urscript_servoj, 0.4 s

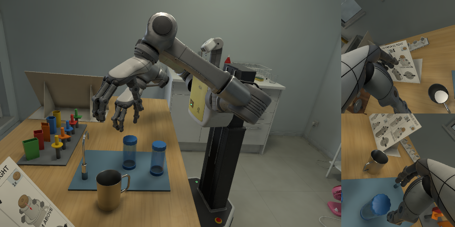R joints 124 7 -88 78 88 -56 66, 558 342 208, 0 -1 -100, 78 62 -1, 71, tips 12 8 134, 25 94 136, 7 95 136, -11 43 71. L joints 86 93 -52 92 81 -91 44, 610 572 365, 0 0 -100, -91 -42 0, 104, tips 9 10 133, 25 -112 135, 6 -113 135, -11 -113 131. Torso joints 624. Base. Camera 656 1140 601, -29 -88 -39, -96 27 10
servoj([2.1570, 0.1171, -1.5411, 1.3640, 1.5409, -0.9713, 1.1557]) # right
rq_move(82) # right
set_thumb([0.012, 0.008, 0.134]) # right
set_index([0.025, 0.094, 0.136]) # right
set_middle([0.007, 0.095, 0.136]) # right
set_ring([-0.011, 0.043, 0.071]) # right
servoj([1.4942, 1.6162, -0.9143, 1.6110, 1.4081, -1.5944, 0.7645]) # left
rq_move(0) # left
set_thumb([0.009, 0.010, 0.133]) # left
set_index([0.025, -0.112, 0.135]) # left
set_middle([0.006, -0.113, 0.135]) # left
set_ring([-0.011, -0.113, 0.131]) # left
set_torso([0.624])
set_base([0.000, 0.000, 0.0000])

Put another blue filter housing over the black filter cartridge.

servoj([2.1040, 0.1151, -1.5656, 1.4011, 1.4693, -0.9102, 1.1753]) # right
set_thumb([0.012, 0.007, 0.134]) # right
set_index([0.026, 0.094, 0.136]) # right
set_ring([-0.011, 0.044, 0.071]) # right
servoj([1.4938, 1.6178, -0.9137, 1.6113, 1.4094, -1.5937, 0.7638]) # left
